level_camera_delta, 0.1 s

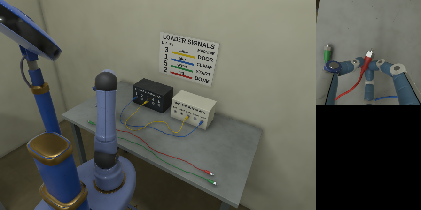R -337 793 1154, -34 88 33, 80 8 60, 8, tips 0 -17 146, 5 6 143, -7 7 143. Base. Camera 874, 2 55 83, 100 -3 0

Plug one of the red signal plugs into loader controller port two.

R529493508500519499499t500525485i495481490m506481491 B500500500
